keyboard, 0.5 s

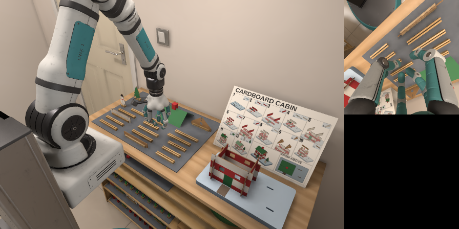R -70 632 814, 1 100 -1, 62 0 78, 20, tips 0 -17 146, 41 -13 147, 11 15 146, -11 15 146, -41 -13 147. Base. Camera 1577, -1 59 81, 100 1 0

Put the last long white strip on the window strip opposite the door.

> a86 f18 w80 x1
